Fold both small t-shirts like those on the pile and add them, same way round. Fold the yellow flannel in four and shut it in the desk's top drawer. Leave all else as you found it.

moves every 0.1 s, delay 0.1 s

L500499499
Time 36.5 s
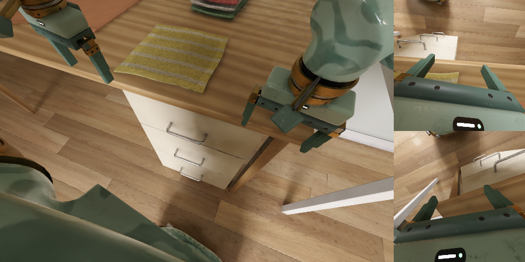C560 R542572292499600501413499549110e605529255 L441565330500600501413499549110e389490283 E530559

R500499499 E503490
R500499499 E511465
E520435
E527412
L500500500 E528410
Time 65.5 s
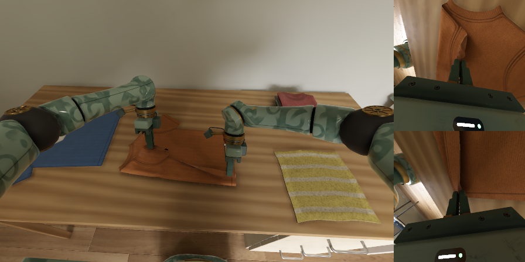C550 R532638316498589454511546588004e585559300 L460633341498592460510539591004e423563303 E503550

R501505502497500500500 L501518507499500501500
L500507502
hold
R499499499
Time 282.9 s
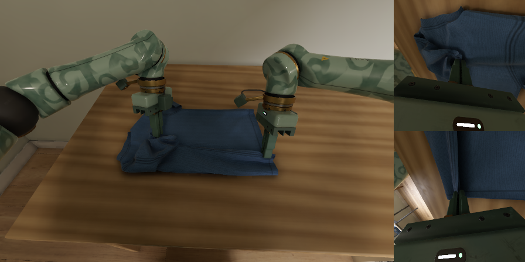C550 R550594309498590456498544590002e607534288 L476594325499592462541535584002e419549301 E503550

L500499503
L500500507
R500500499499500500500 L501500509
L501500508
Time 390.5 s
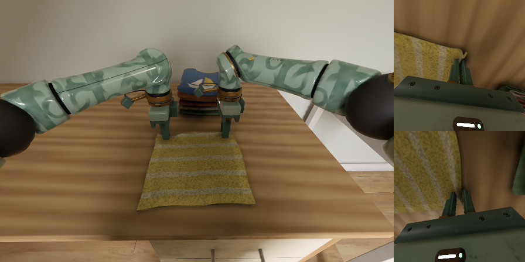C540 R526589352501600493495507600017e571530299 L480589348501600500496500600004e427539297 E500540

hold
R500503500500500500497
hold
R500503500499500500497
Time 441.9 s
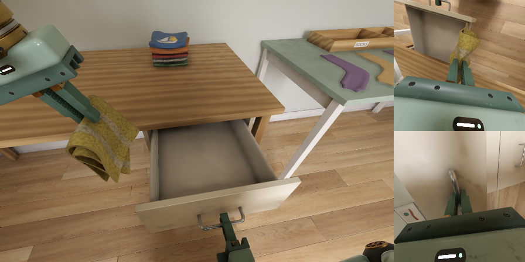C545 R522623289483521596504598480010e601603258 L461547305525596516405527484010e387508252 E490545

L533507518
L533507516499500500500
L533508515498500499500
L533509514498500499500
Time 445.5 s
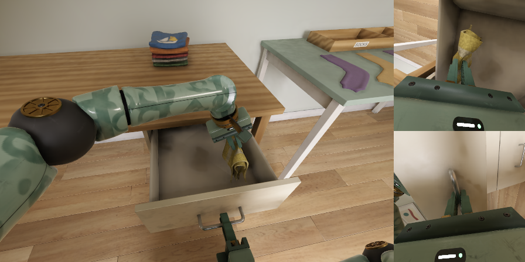C545 R522623289483521596504598480010e601603258 L536601333537593507409537484010e456540289 E490545

hold
hold
hold
hold
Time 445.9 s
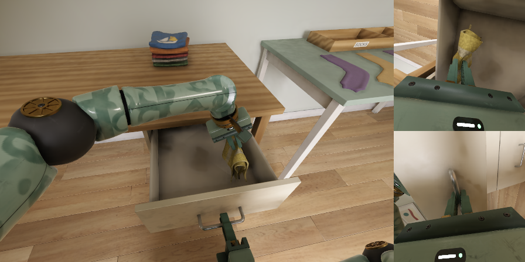C545 R522623289483521596504598480010e601603258 L536601333537593507409537484010e456540289 E490545

hold
hold
hold
L500500499
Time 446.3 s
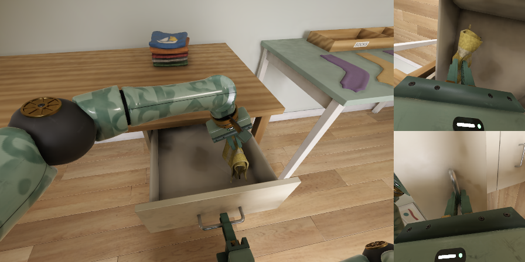C545 R522623289483521596504598480010e601603258 L536601333537593507409537484010e456540289 E490545

L498507500500500499500
L496515500
L493516500500500498500
L491512498
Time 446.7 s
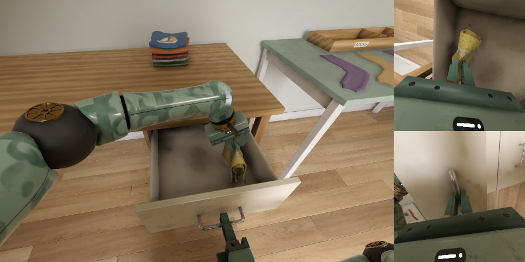C545 R522623289483521596504598480010e601603258 L535605333538592507409538484010e455542289 E490545

L486507497
L481505495500500499500
L477505495
L477506495500500499500
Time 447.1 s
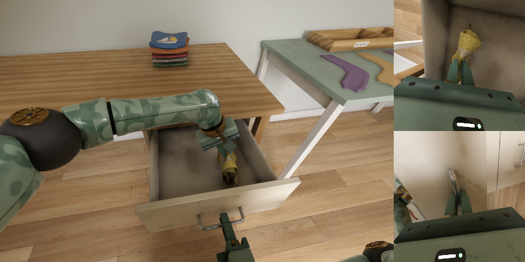C545 R522623289483521596504598480010e601603258 L528609332539592507410540484009e448544289 E490545

L478507495500500499500e477500499
L479509495
L481510496
L482511496
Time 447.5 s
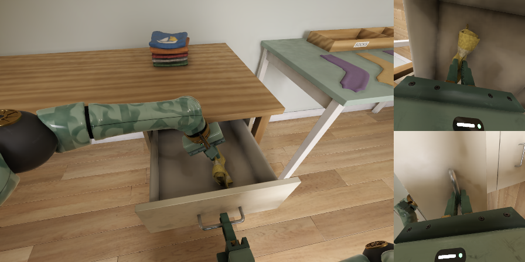C545 R522623289483521596504598480010e601603258 L519612331540591507410541484009e438545289 E490545

L483511496
L484512496
L486513497
L487514497
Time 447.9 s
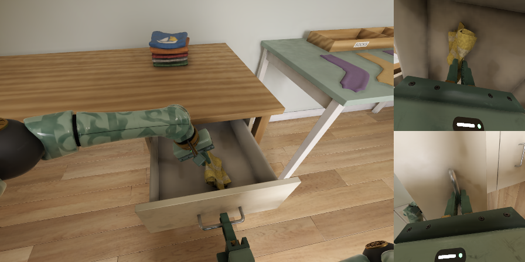C545 R522623289483521596504598479010e601603258 L512618329540591507410541484009e431548287 E490545

L488514497
L489514497
L490513498
L491513498
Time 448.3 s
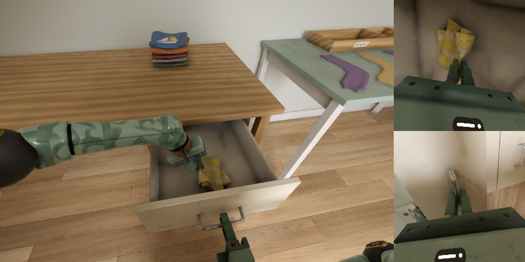C545 R522623289483521596504598479010e601603258 L508623328540591507410541484009e427552286 E490545

L493513498
L494512498
L495511499
L496510499
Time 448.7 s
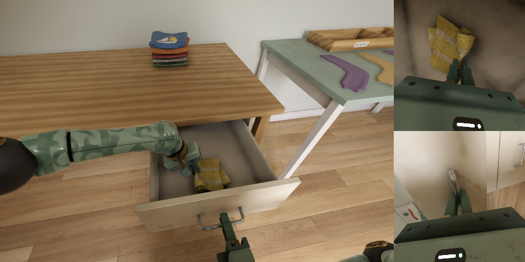C545 R522623289483521596504598479010e601603258 L504630328540591507410541484009e425555285 E490545

L498506499
hold
hold
hold
L500499499500500501527
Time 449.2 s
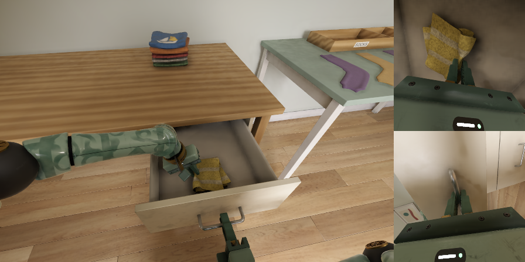C545 R522623289483521596504598479010e601603258 L504632328540591507410541484009e425557284 E490545

L500498500500500502500
L500498500500500503500
hold
L499498499500500501500
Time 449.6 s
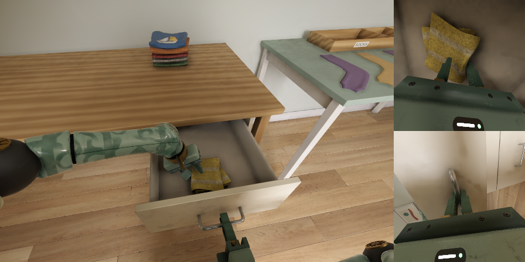C545 R522623289483521596504598479010e601603258 L504632328537592507409538484036e426556285 E490545

hold
L500499500
hold
hold
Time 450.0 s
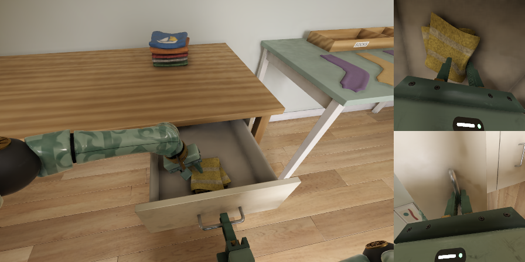C545 R522623289483521596504598479010e601603258 L503632328537593507409538484036e426556285 E490545

hold
L498494499499500501500
L496488498499500502500
L495483498500500502500
L496481499500500502500
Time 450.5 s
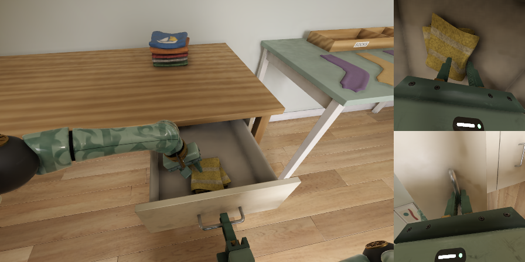C545 R522623289483521596504598479010e601603258 L503629328536593506408536483036e426554285 E490545

L497479499499500503500e499481503
L498476499499500504500e501478503
L498473498499500504500e502477503
L499469498499500505500
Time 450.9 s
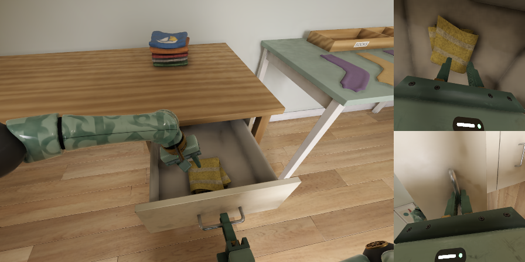C545 R522623289483521596504598480010e601603258 L501622327532594506407533483036e425546286 E490545

L499466499499500505500
L499463499499500505500
L499460498499500505500
L500461498499500505500
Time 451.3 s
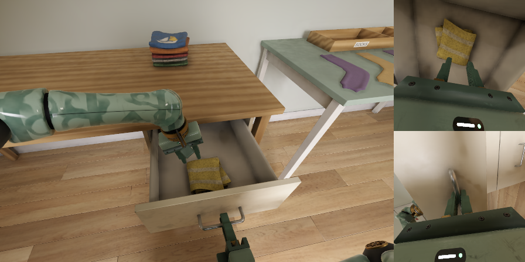C545 R522623289483521596504598480010e601603258 L501606327525597505405525482036e427535287 E490545

L500474499
hold
hold
hold
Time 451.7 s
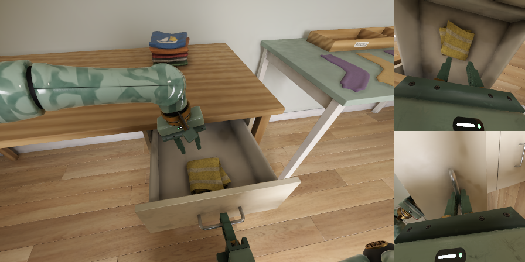C545 R522623289483521596504598480010e601603258 L501595327520598504404521482036e428528287 E490545

L502499499501508501491
L504498498502516501500
L505498498503519501500
L505498498503519501500
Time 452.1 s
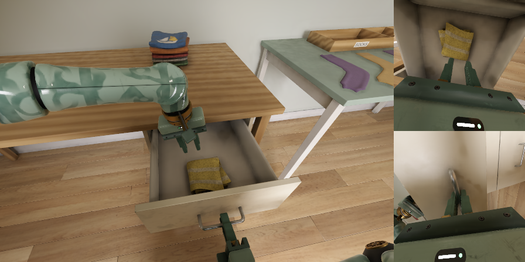C545 R522623289483521596504598480010e601603258 L501595326520598503402520493027e429529287 E490545

L505498498503519501500
L505498497503518501500
L505498497503518501500
L505498498502519501500
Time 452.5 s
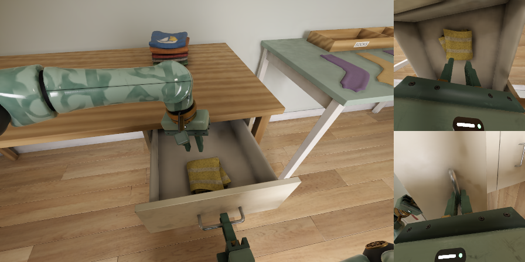C545 R522623289483521596504598480010e601603258 L504595326519598501404518521027e431531288 E490545

L505499498502519501500
L505499497503518502500
L505499497503518502500
L505499498503518501500
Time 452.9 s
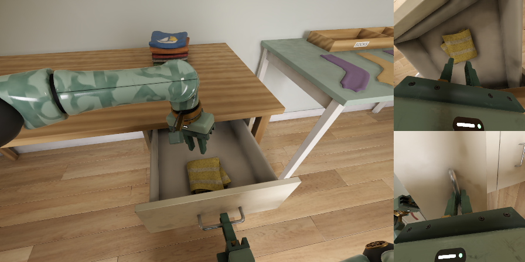C545 R522623289483521596504598480010e601603258 L506594325517599500413515548027e434533288 E490545

L505499498503518501500
L505499497503518501500
L505499496502519501500
L505500497502519500500
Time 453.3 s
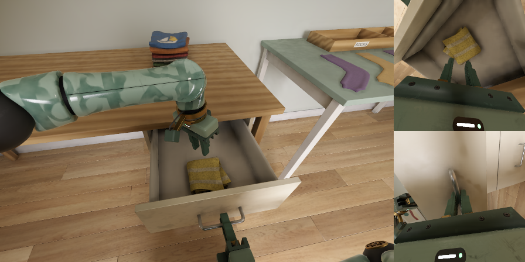C545 R522623289483521596504598480010e601603258 L508594324515599500429511570027e436534289 E490545

L505500497502518499500
L505500497501518500500
L505500497501519500500
L505500497502519499500
